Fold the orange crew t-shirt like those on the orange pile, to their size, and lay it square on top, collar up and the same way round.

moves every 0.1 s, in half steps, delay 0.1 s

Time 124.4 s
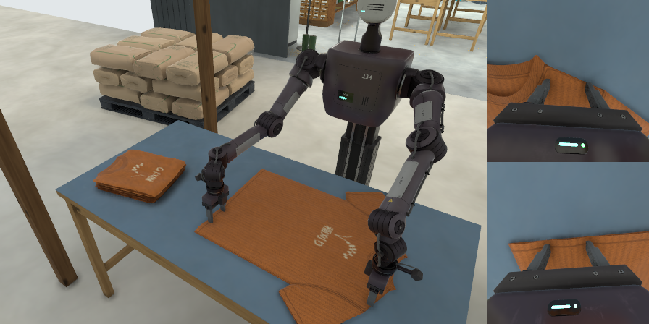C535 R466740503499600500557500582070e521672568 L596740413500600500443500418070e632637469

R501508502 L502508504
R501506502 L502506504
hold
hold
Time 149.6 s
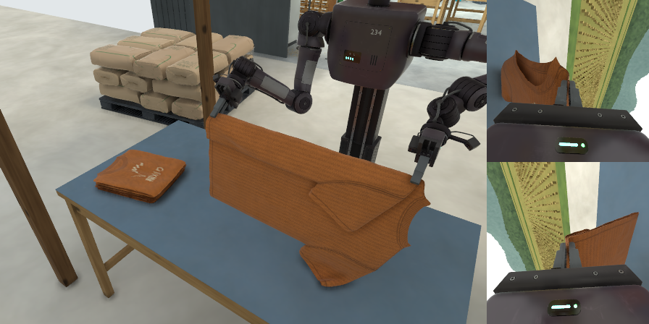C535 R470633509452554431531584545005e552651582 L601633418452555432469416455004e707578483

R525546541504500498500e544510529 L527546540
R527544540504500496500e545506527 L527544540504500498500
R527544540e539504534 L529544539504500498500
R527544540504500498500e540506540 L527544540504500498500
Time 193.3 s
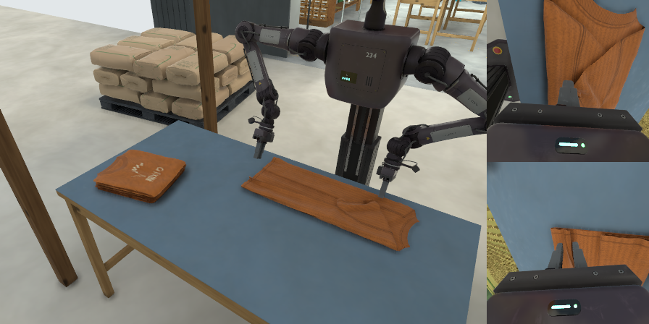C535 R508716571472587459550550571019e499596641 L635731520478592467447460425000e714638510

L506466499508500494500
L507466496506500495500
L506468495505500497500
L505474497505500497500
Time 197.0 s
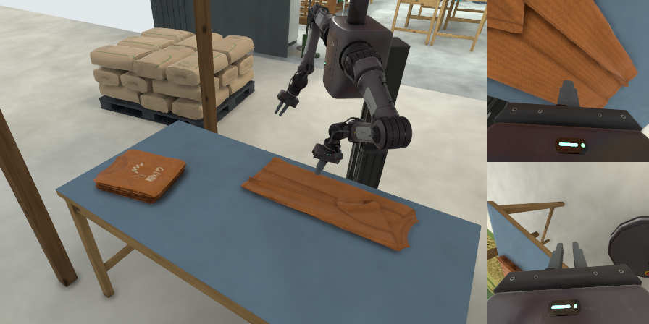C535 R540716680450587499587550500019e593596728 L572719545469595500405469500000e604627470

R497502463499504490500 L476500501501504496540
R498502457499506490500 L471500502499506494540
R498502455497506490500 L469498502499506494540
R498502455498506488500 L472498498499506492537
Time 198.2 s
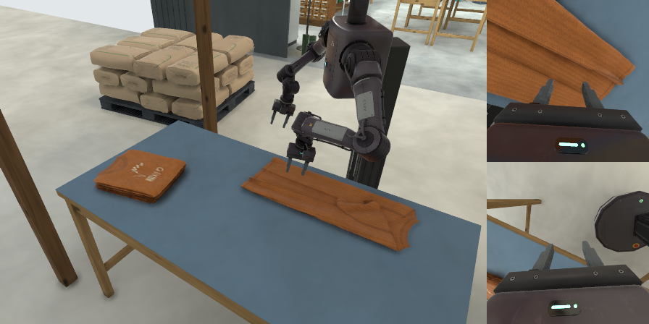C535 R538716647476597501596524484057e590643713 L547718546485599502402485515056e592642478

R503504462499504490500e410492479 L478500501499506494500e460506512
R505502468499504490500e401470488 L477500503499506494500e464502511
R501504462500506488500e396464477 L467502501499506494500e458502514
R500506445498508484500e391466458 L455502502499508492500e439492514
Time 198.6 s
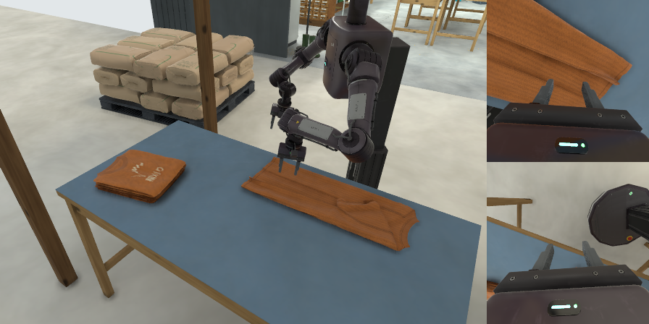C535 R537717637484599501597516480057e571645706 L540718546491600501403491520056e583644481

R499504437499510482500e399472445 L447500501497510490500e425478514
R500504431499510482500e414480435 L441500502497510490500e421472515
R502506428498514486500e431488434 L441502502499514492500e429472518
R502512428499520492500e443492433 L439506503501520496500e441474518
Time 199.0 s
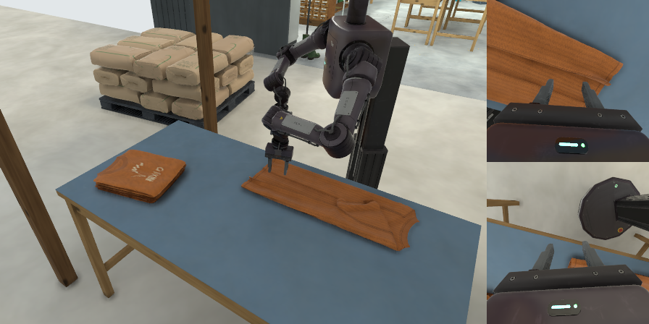C535 R537718624497600501596503473057e549639695 L528718546498600500404498527056e567640485

R502518428498524498500e451492430 L437514503500524500500e449476519
R502524428498524500500e458492429 L437524503500524500500e450478523
R502528432500524500500e464490428 L437530501500524500500e454484526
R503528440500522500500e469488433 L443530502500522502500e466494527
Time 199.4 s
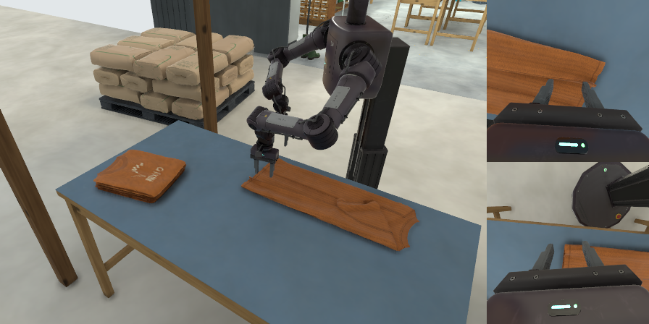C535 R537722608500600500590500457057e538637679 L514722547501600500410501543056e555635489

R503526452500518502500e476486444 L453526503500518502500
R505520466500512502500e486492460 L467518503500514502500
R503512478498508500500e494498475 L479510503500508502500
R501504490498504500500 L492506501
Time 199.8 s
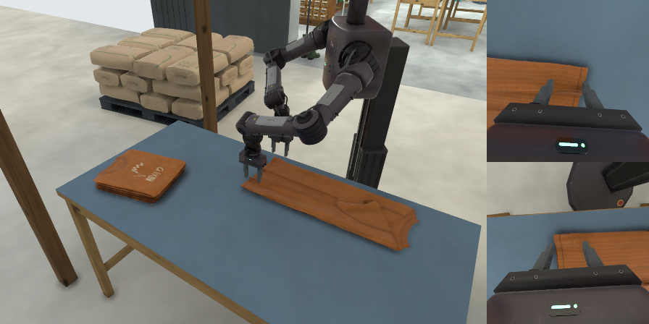C535 R537728596500600501583500445057e533635666 L503728547500600500417500556056e549634495

hold
L504500501500500500500
hold
hold
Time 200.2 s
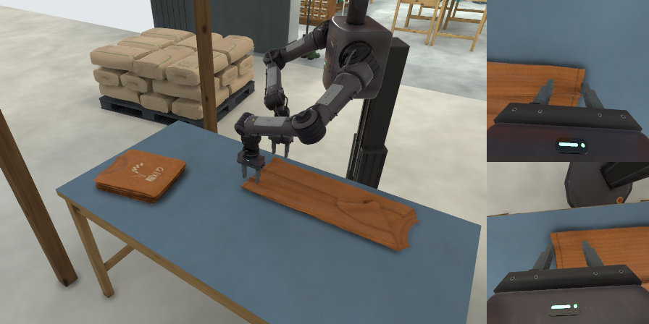C535 R537728595500600500582500443057e532635664 L502728547500600500418500557056e548635496

L502500502
R502500502 L501498504
hold
R502502502
hold
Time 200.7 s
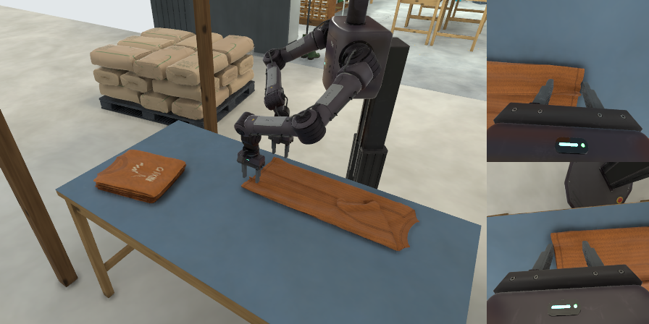C535 R537728595500600500582500443057e532635665 L501728548500600500418500557056e548635496

hold
R500504500 L502504500
R500508500 L502510500
R500514500 L502514500
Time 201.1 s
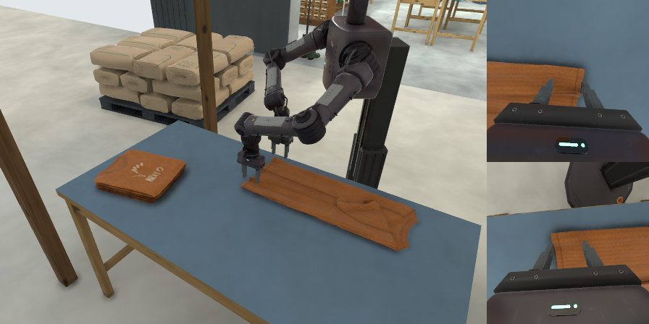C535 R537729595500600500582500443057e532635665 L501729547500600500418500557056e548635496

R500518500 L500516500
R500522500 L498522500
R498524500 L500524500
R498526500 L502524500
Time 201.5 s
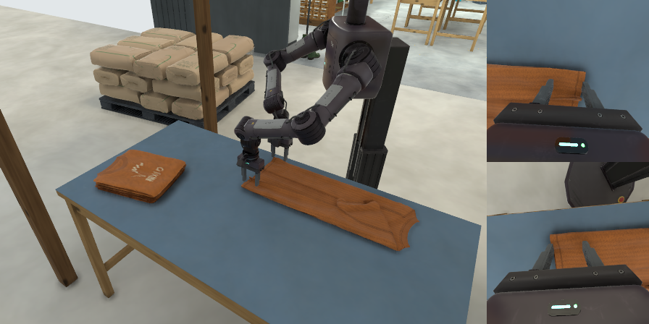C535 R536733595500600500582500443057e533637664 L501733547500600500418500557056e548636497

R500524500 L502524500
R502522500 L502524500
R502520500 L502520500
R502516500 L502514502
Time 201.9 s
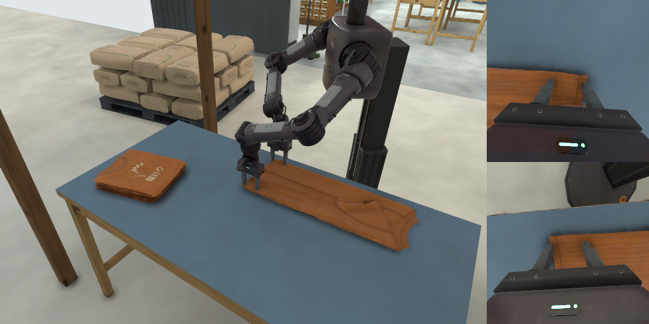C535 R536738595500600500582500443057e534639663 L501738547500600500418500557056e548638499

R502510500 L502510502
R502508502
hold
hold
R502508500500500500490 L502504500500500500490
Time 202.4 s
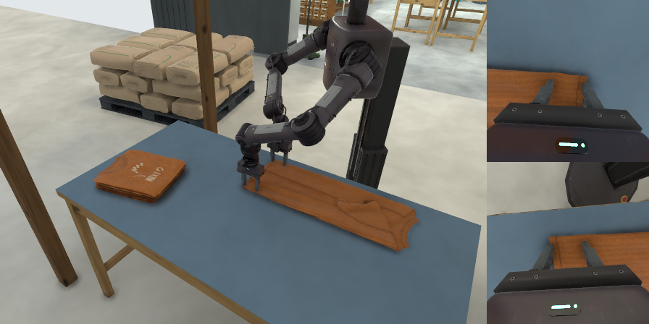C535 R536739595500600500582500443057e535640662 L501739547500600500418500557056e548639500

R502508500500500500490 L502504500500500500490
R502508502500500498490 L502504500500500500490
hold
R502508502498500500500
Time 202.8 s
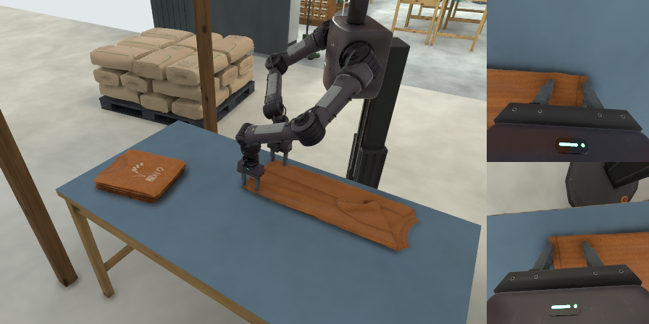C535 R536739595500600501582500443057e535640662 L501739547499600500417499556052e548639499

L502504500500500498490
L502504500500500498490
L502504500500500500490
hold
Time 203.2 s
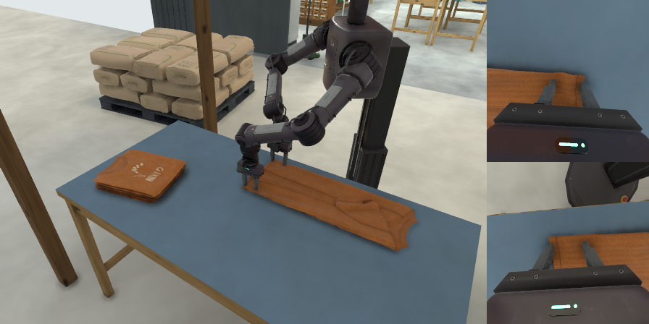C535 R536739595500600500582500443050e535640662 L501739547500600500417500556046e548639500

R504506503500500500490 L504504501
L504504501500500500490
hold
L504506501498502500510
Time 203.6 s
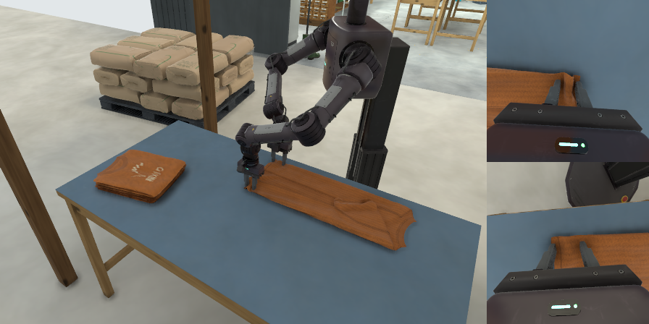C535 R536739595499600500582501443047e535640662 L501739547499600501417499556028e548639499

hold
R502508502
hold
hold
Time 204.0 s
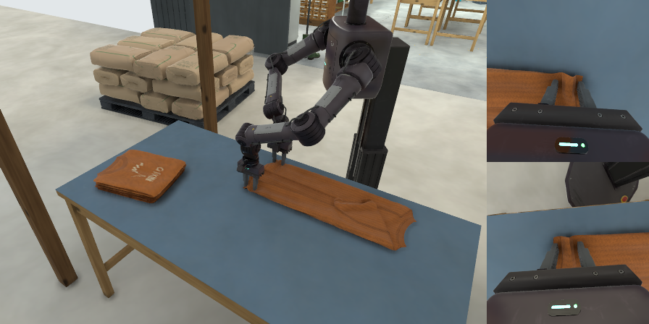C535 R536739595500600500583500443037e535640662 L501739547499600500418500557038e548639500

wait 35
R502508502500500500490 L502504498500500498490
R502508502500500500490 L502504500500500498490
R502508502500500498490 L502506500500500500490
hold
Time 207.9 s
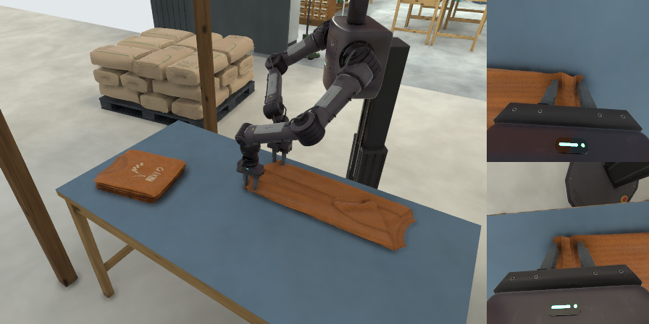C535 R536739595500600500583500444037e535640662 L501739547500600500418500557038e548639500

L504504499500500500490
hold
R502508502500500500490
hold
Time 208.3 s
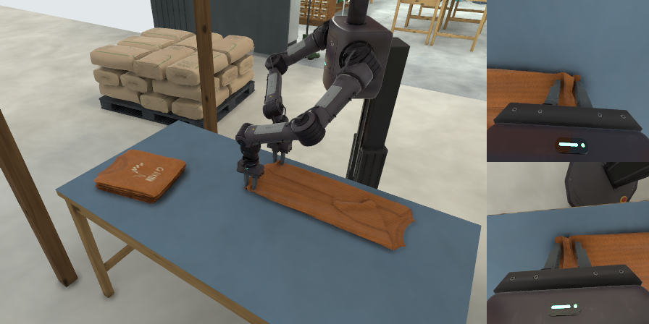C535 R536739595500600500583500444028e535640662 L501739547499600501418499557028e548639499

hold
hold
hold
hold
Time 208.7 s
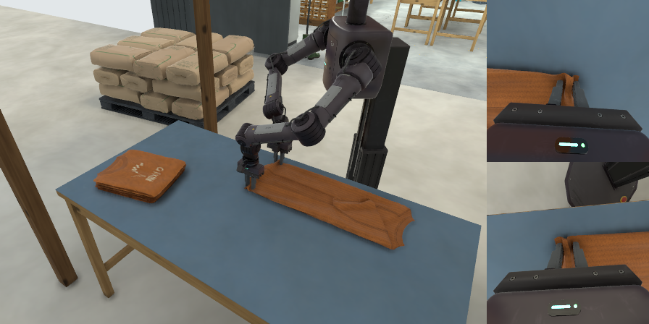C535 R536739595500600500583500444020e535640662 L501739547499600501418499557019e548639499

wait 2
R504508503500500500490 L504506501498500500490
R504508503500500500490 L504506501498500500490
R502508502500502500490 L504504499500500498490
hold
R502508502500500500500 L502506500500500500500
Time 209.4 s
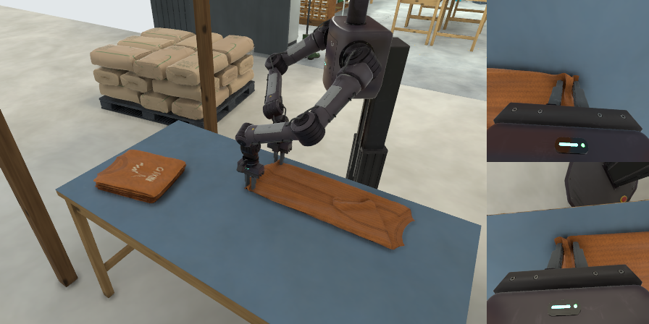C535 R536739595500600500582500443019e535640662 L501739547500600500418500557019e548639500

R501508504500500500494 L504506501500500500494
R501508504500500500494 L504506501500500500494
R501508504 L502506500498500500494
hold
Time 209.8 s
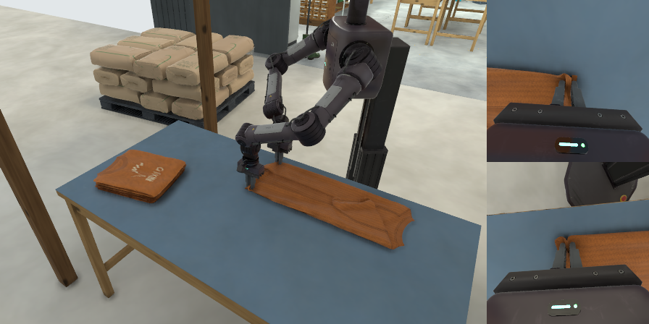C535 R536739594500600499582500443007e535640663 L501739547500600501418499557011e548639499

L504506499500500500495
hold
hold
hold
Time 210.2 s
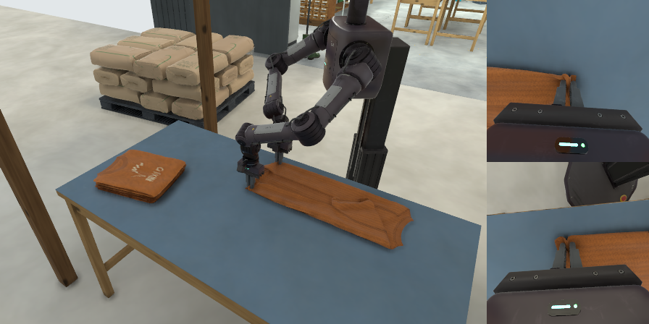C535 R536739594500600499582500443007e535640663 L501739547500600500418499557007e548639500

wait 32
R499500506502500500500 L502498500
R499490508504500503500 L500488502500500502500
R495476507503500505500 L495476503501500504500
R491464507503500505500e488478500 L491464505503500505500
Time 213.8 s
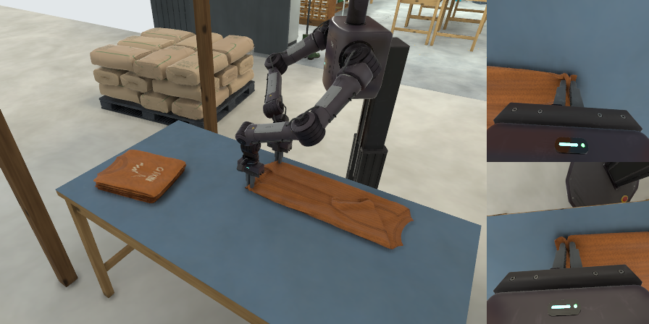C535 R535738595499600501582501443007e535639663 L501737548499600501418499557007e549638499

R486458512505500505500e486474500 L484458510505500507500
R480458515505500507500e487474504 L479456517505500509500
R473460520505500509500e485468506 L473460520505500509500
R468462526507500509500e478452501 L466462525507500509500
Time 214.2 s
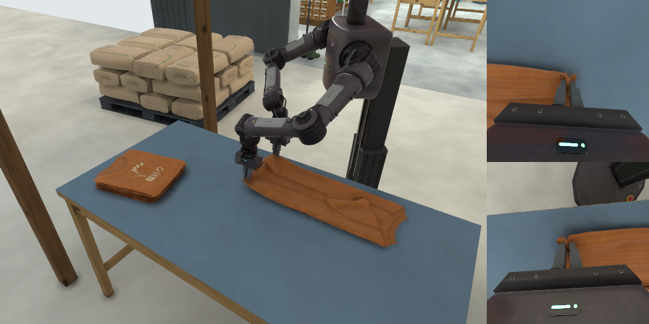C535 R531728598494600504582507443007e532634664 L497728550494600504418492557007e549635496

R464464527507500509500e472438496 L464462529507500509500
R462466527507500509500e478444499 L464464529507500509500
R464466529507500509500e484448502 L464464527505500509500
R466464527507500507500e486448502 L464462525505500509500
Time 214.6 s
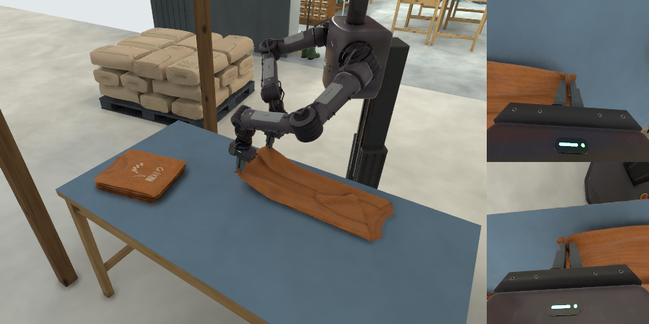C535 R523720604487599509581516444007e527623664 L488720556487599509419484556007e546633497

R466464525507500507500e486444498 L466464525507500509500
R466464525507498509500e488444498 L466464525507500509500
R466464525505500509500e493452503 L466464525505500509500
R466464525505500509500e496452501 L466464525505500509500
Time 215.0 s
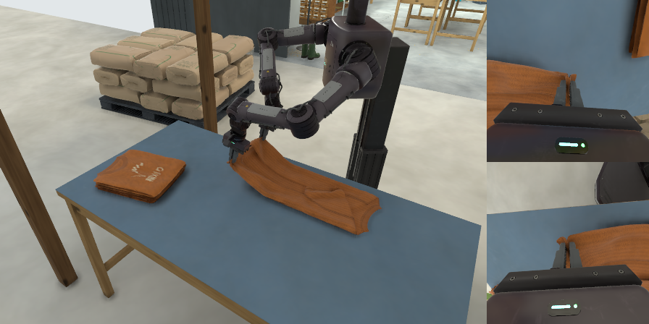C535 R515712609481597513580523445007e524610664 L480712562481597513420477555007e544631499

R466464525507500509500e494450499 L466462527507500509500
R466464525507500509500e497462504 L466464525507500509500
R466464525507500507500e501472508 L466464523505500509500
R466466525505500507500e501472508 L466464525505500509500
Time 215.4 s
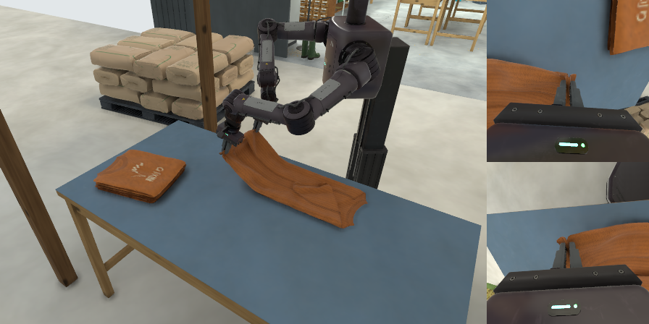C535 R507704615475595518578531446007e523600665 L472703567475595518422469554007e541629502

R464466527505500509500e503464508 L466464527505498507500
R466466527505500509500e504456503 L464466525505498507500
R466466525505500507500e505460507 L466466525505500507500
R466466523505500507500e505474509 L466466525505500507500
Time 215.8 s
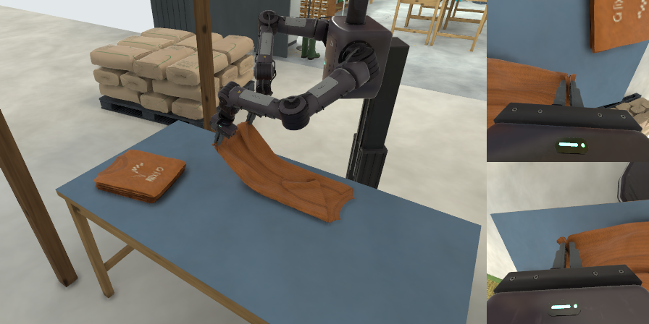C535 R498696621470593521576537447007e524592667 L464696573470593521423463552007e537627505

R468470524505500507500e505478509 L468468524505500507500
R473476522503500505500 L473474520503500507500
R480482515501500504500 L480480515
R486486510 L488486512501500504500
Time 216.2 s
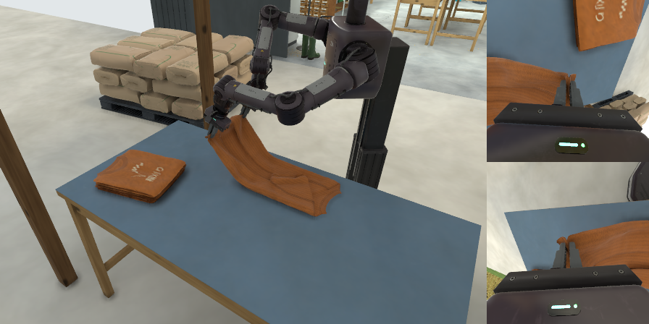C535 R491690626466591523575541448007e525587669 L457689578466591523425459551007e534624510

R495492505502500502500
hold
L502500498
hold
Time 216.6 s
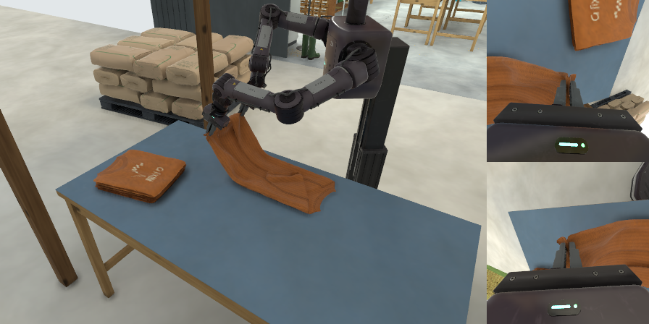C535 R490688626465591524575542449007e526586670 L455688579465590524425457551007e533624511

hold
hold
hold
R502500500
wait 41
R495500505 L495498503
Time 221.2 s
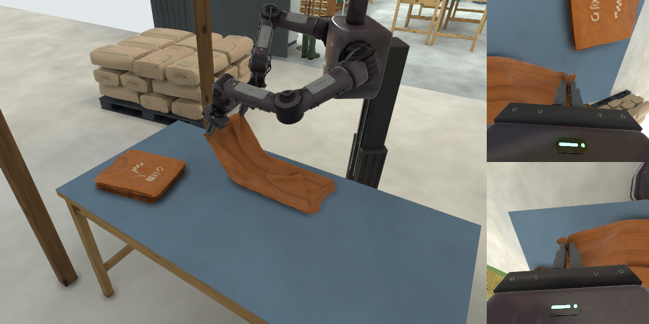C535 R490688626465591524575542449007e526586670 L455688579465590524425457551007e533624511

R488498510 L489498508
R482498516502500502500 L481498518502500502500
R475498521 L475498523
R468496524501500504500 L466496523501500504500
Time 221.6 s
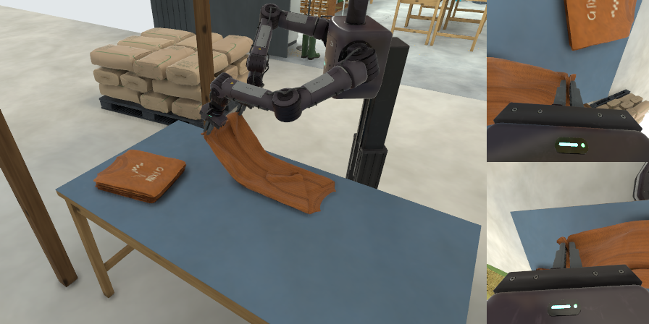C535 R486688629464590525574543449007e526586671 L452688581464590525426457551007e532623514

R464496525503500505500 L464494527503500505500
R466498525 L468496526503500505500
R471498522502500502500 L473496520
R480498515501500504500 L480498515502500502500
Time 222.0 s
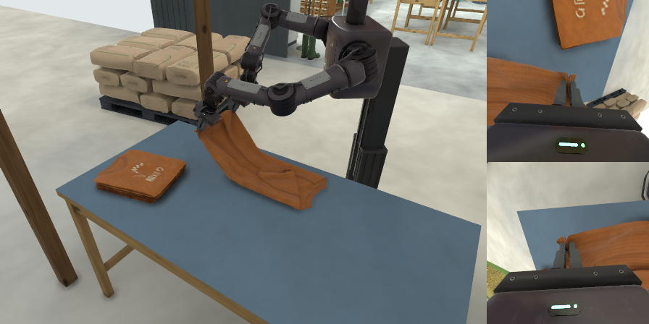C535 R478687635463589526573546450007e527586674 L444687587462589526427454550007e529622521

R486498510 L486496510
R495498505 L493498503
L500498502500500502500
hold
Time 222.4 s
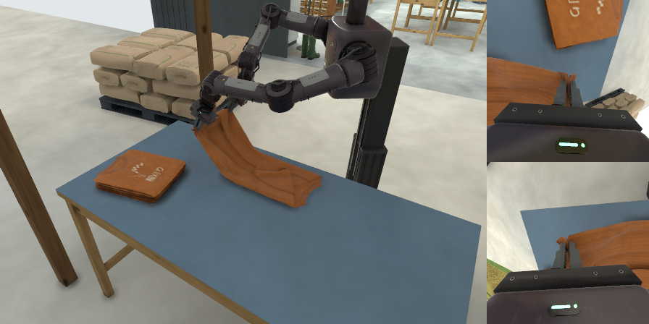C535 R476687637461588527573547450007e527586675 L441687589462588527427453550007e527621526

hold
hold
hold
B498501499
B492505499
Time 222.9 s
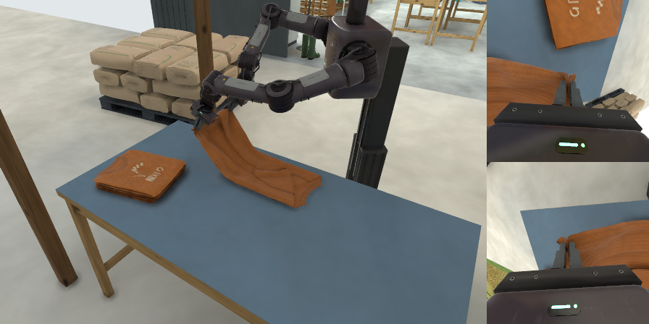C535 R476687637461588527573547450007e527586675 L441687589461588526427453550007e527621526

B482512500
R507496497 B471520500
B461526499
B455530499
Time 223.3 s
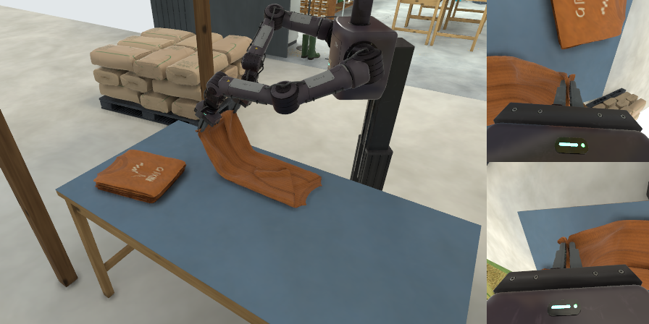C535 R482688633462589526573546450007e534586670 L447687585462589526427453550007e535621521

B451533499
B449534499
L500502500 B450533499
B453531499
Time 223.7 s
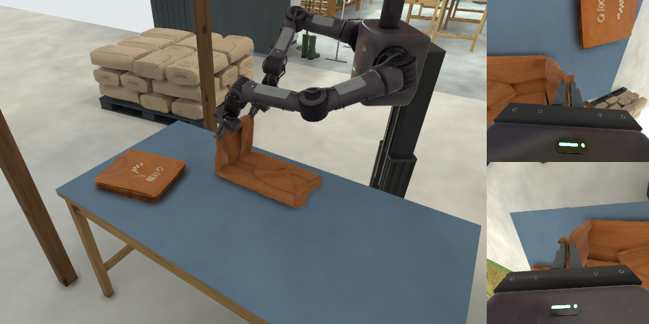C535 R505687618461588527572547449007e556586656 L470687571461588527428453551007e556621507

B459528499
B466523500
B475516500
B485509500
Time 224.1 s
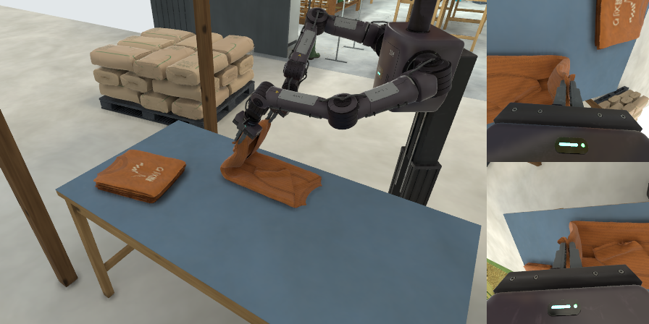C535 R524687605461588527572547449007e575586643 L489686558461588527428453551007e575621495

hold
hold
hold
hold
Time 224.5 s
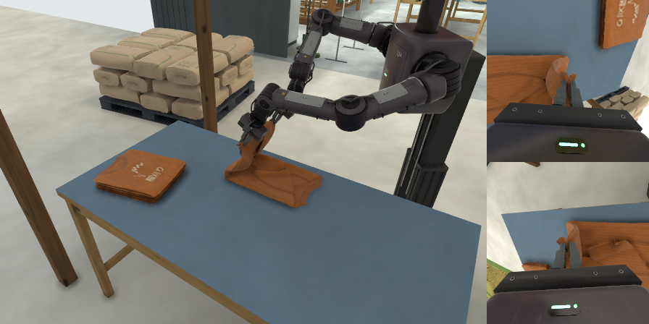C535 R527687603462588527572547449007e579586641 L492687556461588527428453551007e578621492

hold
hold
hold
hold
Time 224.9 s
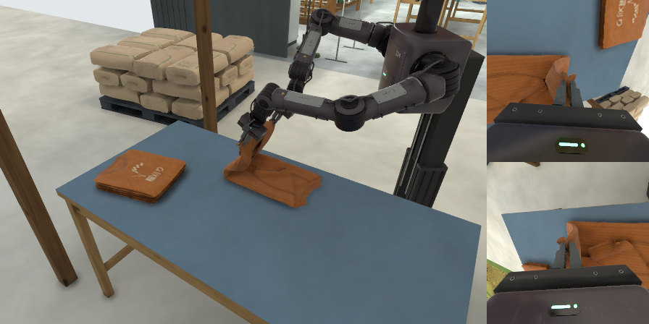C535 R528687603461588527572547449007e579586641 L492686556461588527428453551007e578621492

hold
hold
hold
hold
